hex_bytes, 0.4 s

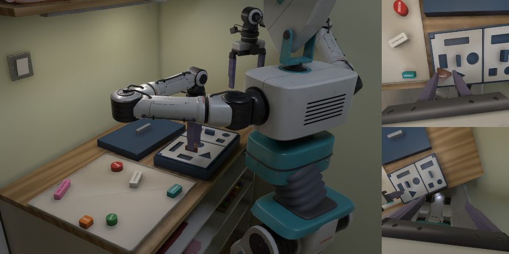R 229 429 1347, 0 100 0, 86 0 52, 128. L 25 609 1152, -1 100 0, 43 1 90, 46. Base. Camera 1523, 1 42 91, 100 -2 0

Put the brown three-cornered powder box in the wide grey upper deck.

800800800800800800000676A678E47FF80D870B0A800800800
